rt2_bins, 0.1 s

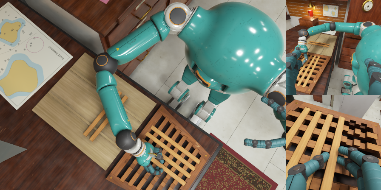R 542 68 825, -9 65 -75, 93 31 16, 15, tips 0 -16 145, 12 18 147, -12 12 147. L 267 204 1128, 19 -91 -38, -98 -21 3, 126, tips 0 75 145, 12 -74 147, -12 -74 147. Base. Camera 601 21 1836, -23 -19 -95, -64 77 0

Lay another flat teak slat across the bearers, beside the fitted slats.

0 128 128 130 128 128 128 254 128 128 128 128 128 128 128 128 128 128 128 128 128 128 128 0 128 128 128 128 128 128 128 128 128 128 128 128
